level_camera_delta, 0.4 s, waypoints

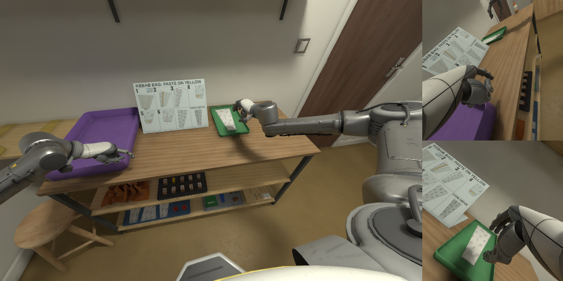R 150 448 664, -16 88 44, -30 -47 83, 53, tips 13 16 134, 25 85 136, 6 86 135, -11 86 131. L -409 501 362, 2 100 3, -61 3 -79, 0, tips 27 -84 102, 31 -119 131, 5 -43 69, -10 -41 64. Base. Head -14 44. Camera 600, 0 70 72, 100 0 0

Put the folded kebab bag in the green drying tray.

done
